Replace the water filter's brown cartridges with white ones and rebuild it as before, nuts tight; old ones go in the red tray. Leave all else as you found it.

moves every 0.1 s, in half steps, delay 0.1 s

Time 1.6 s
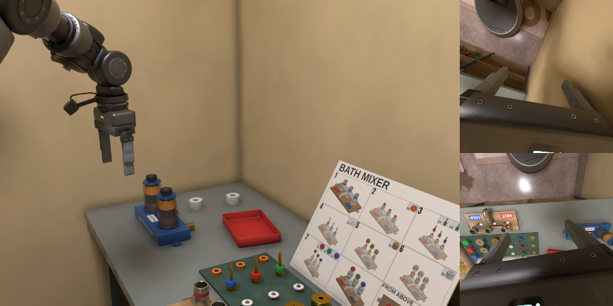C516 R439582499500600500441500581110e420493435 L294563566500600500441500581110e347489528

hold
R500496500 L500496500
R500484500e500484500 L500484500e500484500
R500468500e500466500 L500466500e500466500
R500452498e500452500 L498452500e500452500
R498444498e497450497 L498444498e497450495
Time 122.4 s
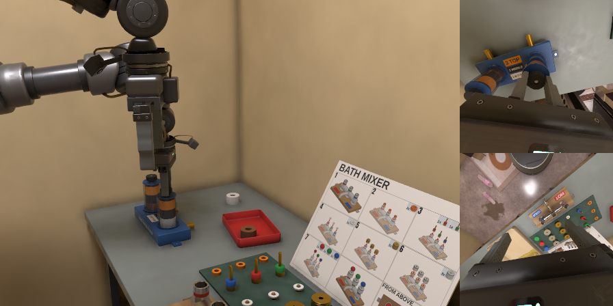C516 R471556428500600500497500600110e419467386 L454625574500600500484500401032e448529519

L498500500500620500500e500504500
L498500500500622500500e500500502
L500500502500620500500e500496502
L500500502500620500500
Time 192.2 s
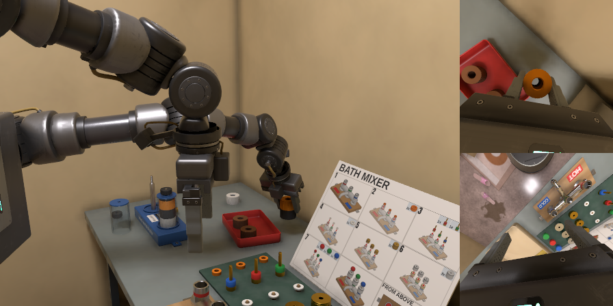C516 R490583414500600500507500600110e433493378 L543638570526589538583500444044e476557507

R498526500e500526500 Le498508500
R500520500e500520500 L500500500
R500514500e502514500 L500502500
Re500508500
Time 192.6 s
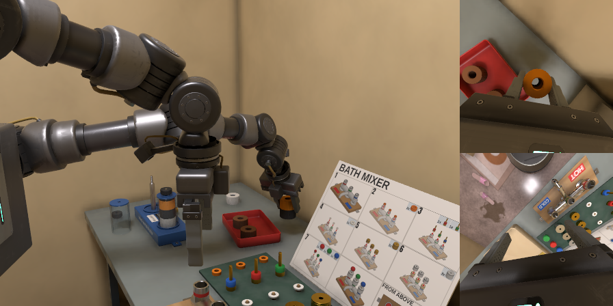C516 R490587414500600500507500600110e433499378 L543637570526589538583500444044e476559507

hold
hold
hold
hold
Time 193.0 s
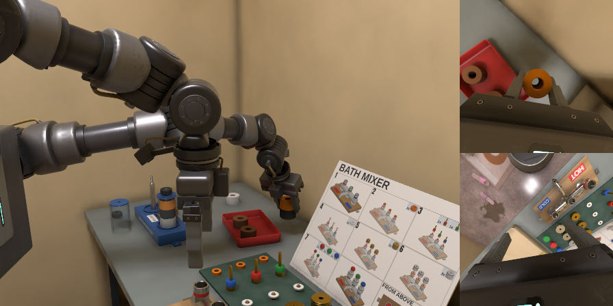C516 R490588414500600500507500600110e433500378 L543637570526589538583500444044e475559507

L498500502
L494500511500502500500
L484500525500504500500
L471502549500506500500
L458504569500508500500
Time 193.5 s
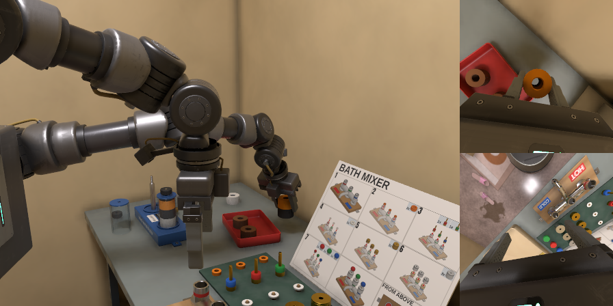C516 R490588414500600500507500600110e433500378 L541638573526589537582500442044e475559508

L448506587500512500500
L445506592500514500500
L444504596500514500500
L445504592500512500500
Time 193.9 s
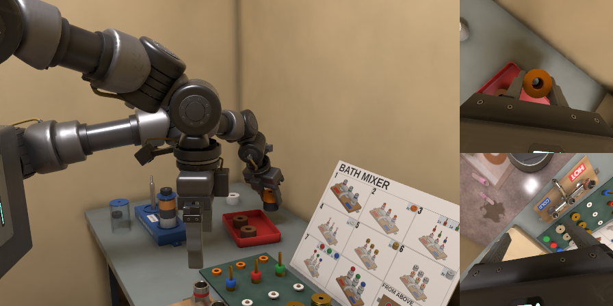C516 R490588414500600500507500600110e433500378 L531639591529589535577500436044e474560517

L445504594500512500500
L445506592500512500500
L448506587500512500500
L452504582500512500500
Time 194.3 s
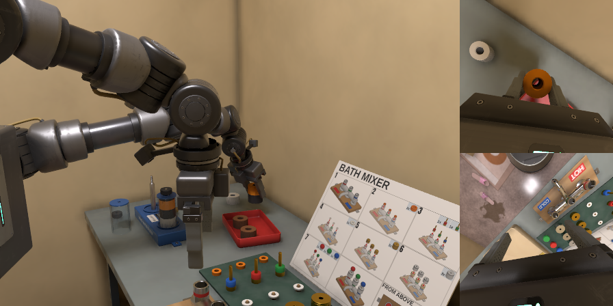C516 R490588414500600500507500600110e433500378 L519640610532589532571500430044e470561532

L465502560500510500500
L475500540
L490500516
L497498505
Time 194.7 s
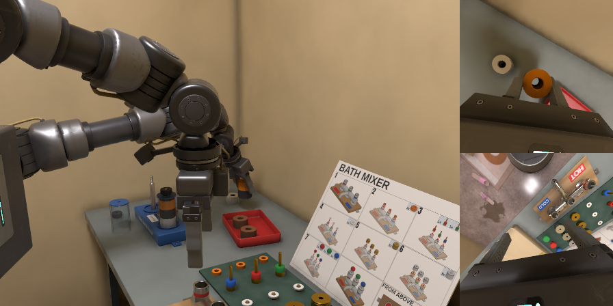C516 R490588415500600500507500600110e433500378 L513641621534589530567500426044e465563545

hold
hold
hold
L494498511500502500500
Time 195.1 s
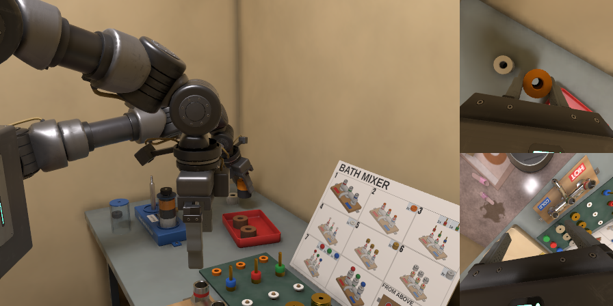C516 R490588414500600500507500600110e433500378 L513641621534589531567500426044e464563546

L486496528
L473496551
L462494570
L462496574
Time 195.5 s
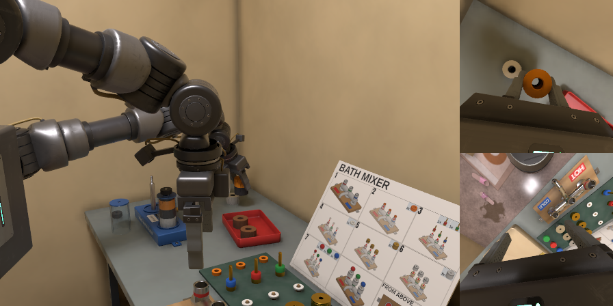C516 R490588414500600500507500600110e433500378 L509640628533589530566501425044e461564551

L466500564
L479518542
L489532522
L496536507
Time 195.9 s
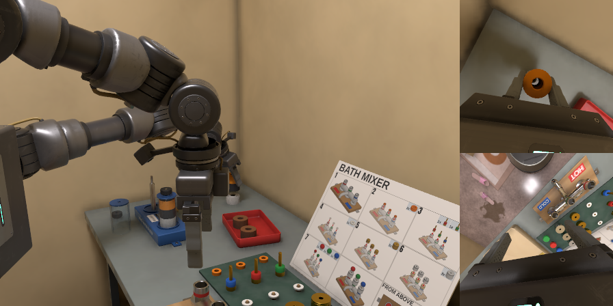C516 R490588415500600500507500600110e433500378 L503642639534589530566500425044e450568565

L500528500
L500514498
L498504498
L498502500
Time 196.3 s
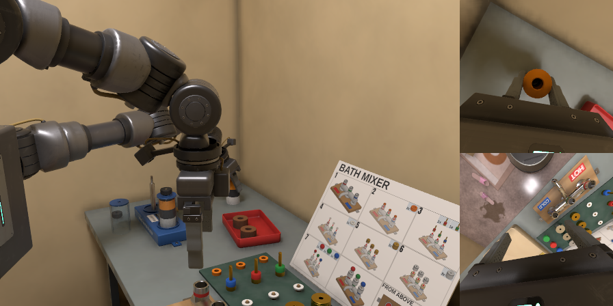C516 R490588414500600500507500600110e433500378 L503647640534589530566500425044e449572566

hold
hold
L500502500500500500514
hold
hold
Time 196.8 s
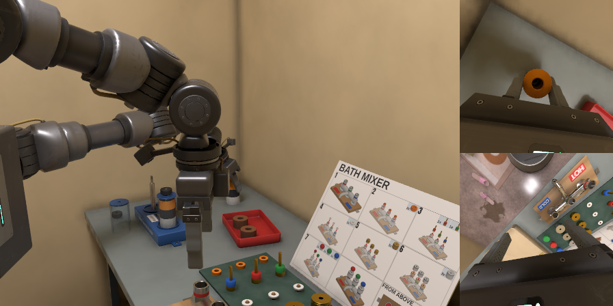C516 R490588414500600500507500600110e433500378 L503647640534589530566500425044e449572566

hold
hold
hold
L500506500
L500518500
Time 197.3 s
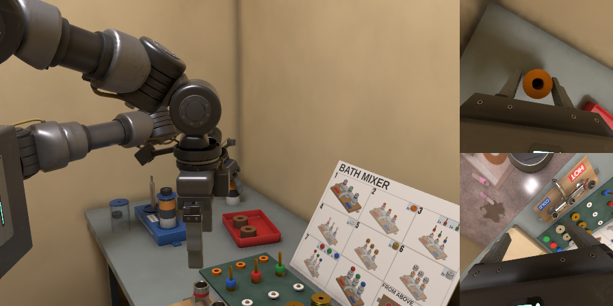C516 R490588414500600500507500600110e433500378 L503647640534589530566500425058e449572566

L500530500
L500532500
L500526500
L500512500
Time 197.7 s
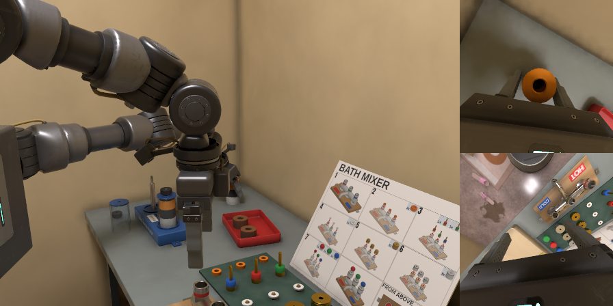C516 R490588414500600500507500600110e433500378 L503652640534589530566500425058e448576567

hold
hold
hold
L500500500500500500480
hold
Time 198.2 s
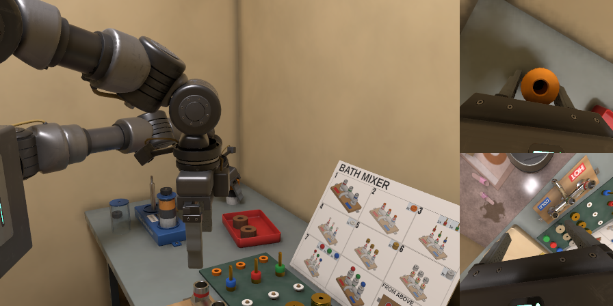C516 R490588414500600500507500600110e433500378 L503654640534589530566500425058e448577568

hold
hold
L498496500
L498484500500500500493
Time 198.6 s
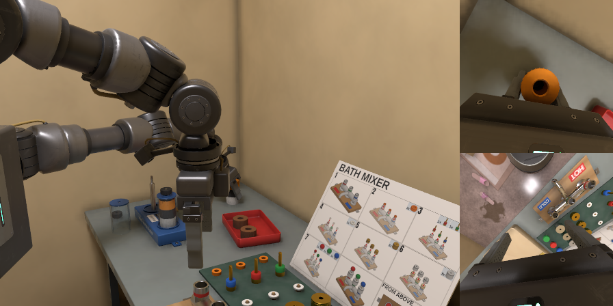C516 R490588414500600500507500600110e433500378 L503654640534589530566500425045e448577568

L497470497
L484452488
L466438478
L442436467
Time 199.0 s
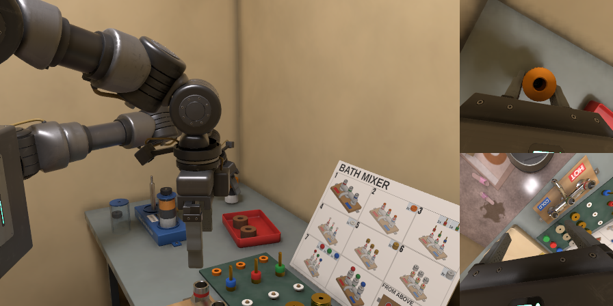C516 R490588415500600500507500600110e433500378 L501647639534589530566500425046e451572565

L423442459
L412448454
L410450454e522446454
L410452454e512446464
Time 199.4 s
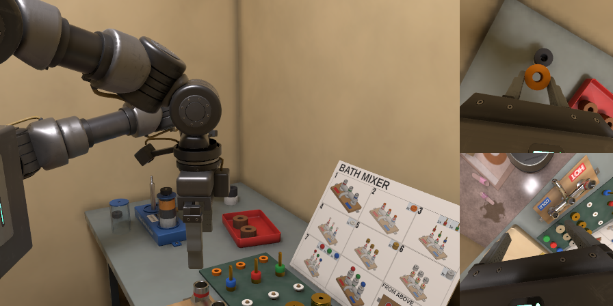C516 R490588414500600500507500600110e433500378 L486636631535589531566500425044e460559552

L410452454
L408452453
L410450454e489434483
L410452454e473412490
